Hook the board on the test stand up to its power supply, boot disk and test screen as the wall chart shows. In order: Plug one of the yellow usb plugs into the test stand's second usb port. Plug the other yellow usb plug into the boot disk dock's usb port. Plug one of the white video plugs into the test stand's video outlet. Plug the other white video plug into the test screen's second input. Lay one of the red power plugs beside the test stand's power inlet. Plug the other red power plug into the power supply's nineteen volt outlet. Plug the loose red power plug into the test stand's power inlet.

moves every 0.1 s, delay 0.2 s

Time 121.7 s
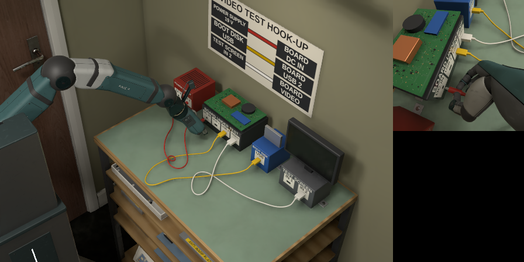C544 R504837612518566573556554437001t518535606i518557608m507544565e406743561

R502500501
Rt501503499i501496498
R501500501
R501500501
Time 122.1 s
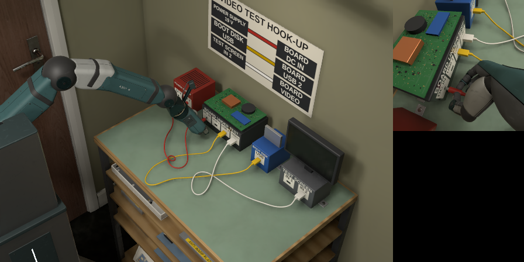C544 R505837612518566573555554437001t518535606i518557608m507544565e406743561

R502500502
hold
Rt501504499i501496498
Ri501495498m500501499
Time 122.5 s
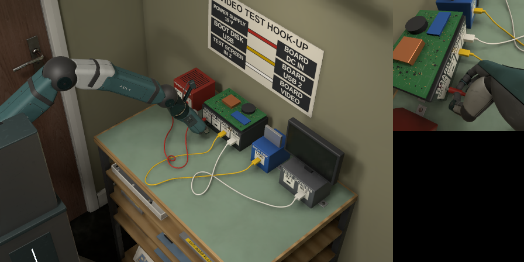C544 R505837612518566573555554437001t518535606i519557608m507544565e407744562

Rt501505499i501494497
Rt502506498m500501498
Rt502512495i502488493m500499500
R501500501t503519489i504482487m500499501
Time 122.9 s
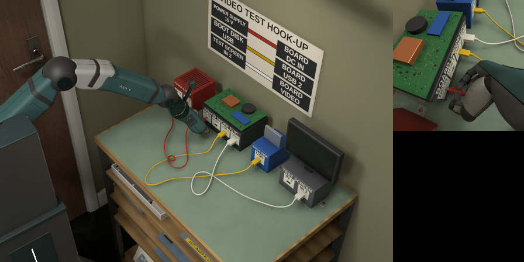C544 R505837612518566573555554437001t518535606i519557608m507545564e407744561

Rt504523485i505478483m500500501
R502500502m500501499
Rt504523485
R502499503
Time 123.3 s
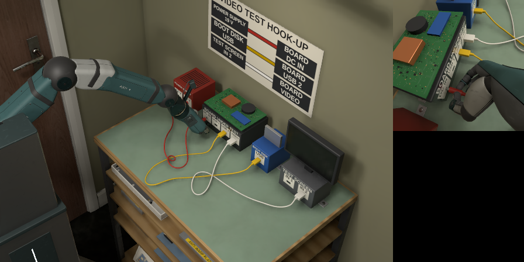C544 R505837613518566573555555437000t518535606i518557608m507545564e407744562

R503499504
R504500504
R504500504
R504499504
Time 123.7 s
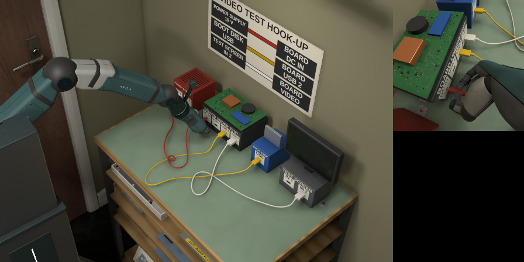C544 R506837613518566573555555437000t518536606i518557608m507545563e407744562

R505499504
R505499505
hold
hold
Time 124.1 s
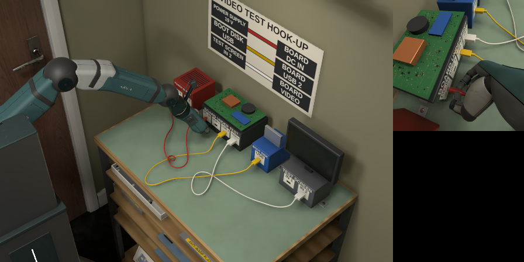C544 R506837613518566573555555437000t517536606i518557608m507545563e407745562

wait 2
R504499505500499500500
hold
R505498506
R506498506
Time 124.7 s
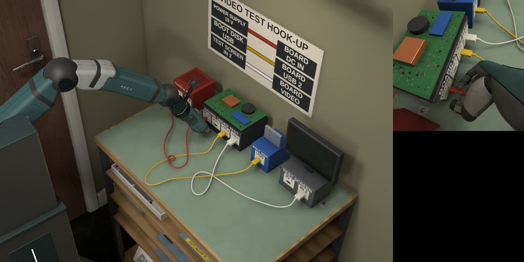C544 R506837613518566573555555437000t517536606i518557608m507545563e407745562

R505499506
R504498505
R504499506
R505499506
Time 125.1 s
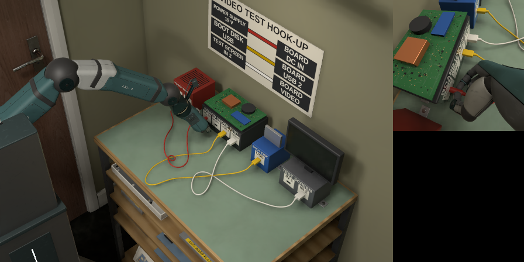C544 R507836614517566573555555437000t517536606i518557608m507545563e408745562

hold
hold
R505498506
hold
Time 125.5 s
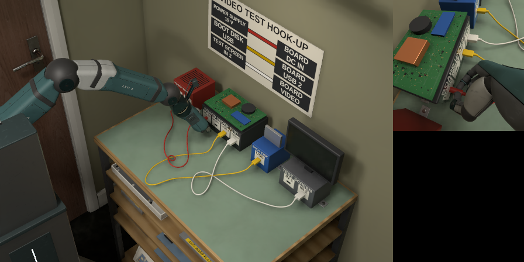C544 R507836614517566573555555437000t517536606i518557608m507545563e408746562

R505498506500499499500
R505499506
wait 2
R504499504
R502499503
R500500501
R499500499500500500500
R498500499
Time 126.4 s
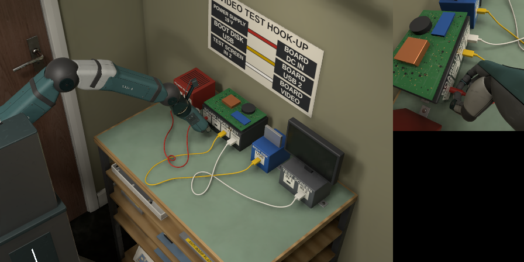C544 R507836614518566573556555437000t517536606i518557608m507545563e407745562

R497500498
hold
Rt502523484
hold
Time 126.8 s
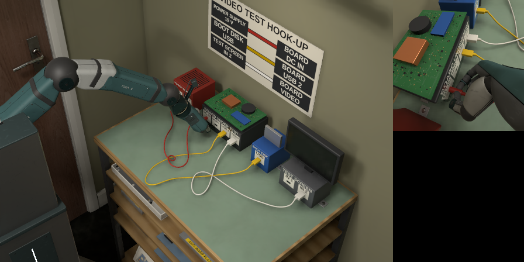C544 R506837614518566573555555437000t519536606i518557609m507545563e407745562

hold
R499500499t501512493i503487492
R500500500t501500500i500499500
Rt500498500i500502500
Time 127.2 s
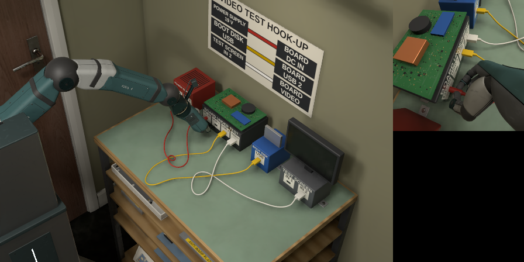C544 R506837614517566573555555437000t518536606i518557609m507545563e407745562

Rt500495501i499504500
Rt500491501i499510499m500499503
Rt500491501i499509499m500499506
Rt499496499i499505499m500498507
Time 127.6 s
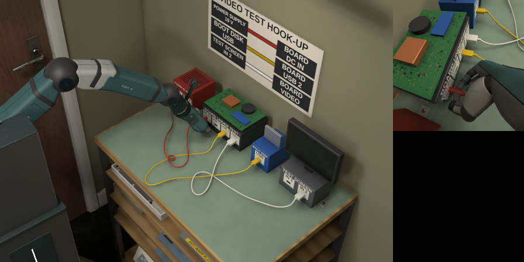C544 R506837614518566573555555437007t518531607i518562608m507545564e407745562

R499498500t499500499m500500506
R496490497i500499500m500500505
R492481493499499499500t500501500
R486475487497495498500
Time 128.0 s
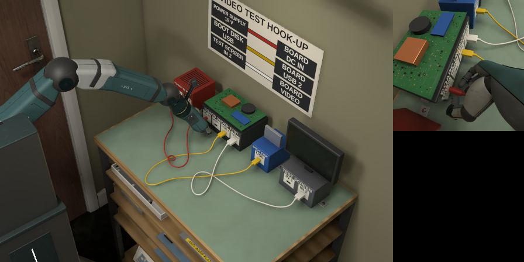C544 R506835613518566573555555437013t517527606i517567608m507544572e406743562

R481473484494491497500
R477472481492488496500
R475471480491486495500
R475471480491486495500
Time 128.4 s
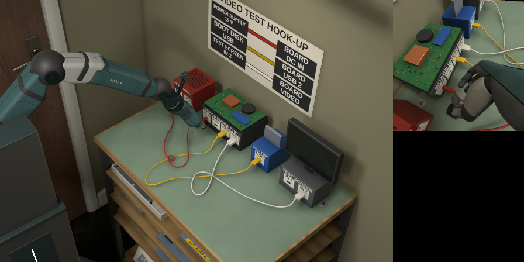C544 R496822605511572569568545442012t517528607i517566608m507544574e397733556

R476473481491487495500
R481479485492489496500
R487485489494492497500
R493492494497496499500
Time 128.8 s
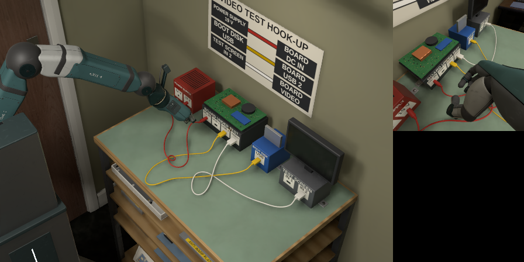C544 R487812597506578562580534450012t517528607i517566608m507544574e386723550

hold
hold
hold
hold
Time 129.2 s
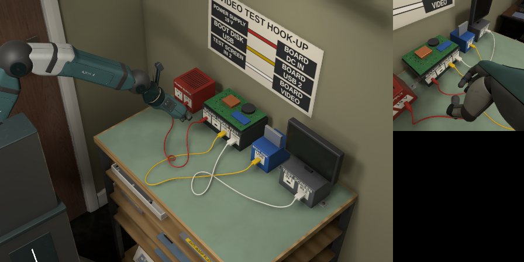C544 R486810596504580560582532452012t517528607i517566608m507544574e383721549

hold
hold
hold
hold
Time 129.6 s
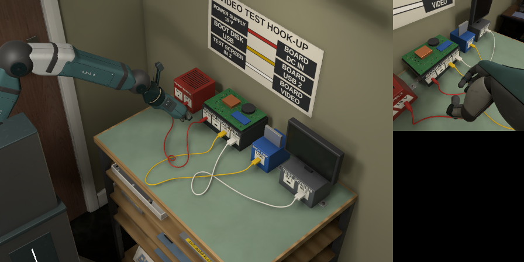C544 R486810596504580560582532452012t517528607i517566608m507544574e383721549

hold
hold
hold
hold
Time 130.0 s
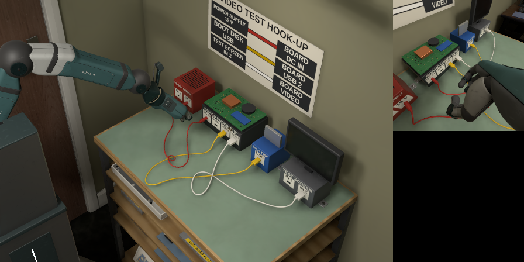C544 R486810596504580560582532452012t517528607i517566608m507544574e383721549

done
